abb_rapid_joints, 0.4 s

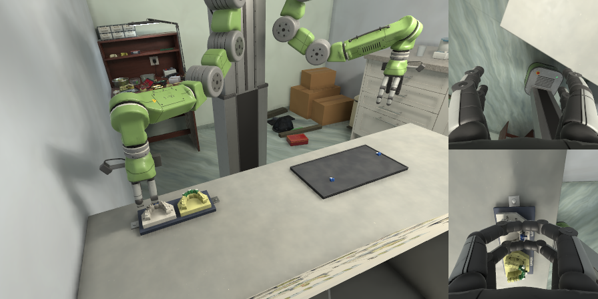R joints 65 5 45 48 138 118 -90, 280 -643 58, -2 -6 -100, -97 25 0, 0, tips 18 -7 130, 18 5 130, -18 7 131, -18 -6 130. L joints 30 -26 69 67 57 -144 131, 399 380 122, 0 0 -100, 23 -97 0, 126, tips 18 74 147, 18 -74 147, -18 -74 147, -18 74 147. Torso joints 820. Base. Camera 843 -742 504, -73 47 -50, 57 81 -7
T_ROB_R: MoveAbsJ [64.8,5.1,45.3,48.4,138.0,117.8,-90.3], vmax, fine, tool0;
T_ROB_R: g_MoveTo 0.0;
T_ROB_R: Set_thumb [18.4,-7.3,130.3];
T_ROB_R: Set_index [18.4,5.5,130.4];
T_ROB_R: Set_middle [-18.4,6.8,131.1];
T_ROB_R: Set_ring [-18.4,-5.5,130.2];
T_ROB_L: MoveAbsJ [29.8,-25.8,69.5,67.4,57.2,-144.3,130.6], vmax, fine, tool0;
T_ROB_L: g_MoveTo 126.1;
T_ROB_L: Set_thumb [18.4,74.0,146.6];
T_ROB_L: Set_index [18.4,-74.1,146.5];
T_ROB_L: Set_middle [-18.4,-74.1,146.5];
T_ROB_L: Set_ring [-18.4,74.1,146.5];
Set_torso [819.6];
Set_base [0.0,0.0,0.0];

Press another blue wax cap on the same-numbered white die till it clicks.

T_ROB_R: MoveAbsJ [64.2,3.4,48.2,49.3,136.1,121.1,-91.8], vmax, fine, tool0;
T_ROB_R: g_MoveTo 2.6;
T_ROB_R: Set_thumb [18.4,-12.2,130.3];
T_ROB_R: Set_index [18.4,11.5,130.4];
T_ROB_R: Set_middle [-18.4,10.8,130.1];
T_ROB_R: Set_ring [-18.4,-10.5,130.3];
T_ROB_L: MoveAbsJ [29.9,-25.8,69.4,67.5,57.1,-144.3,130.6], vmax, fine, tool0;
Set_base [0.1,0.0,0.0];
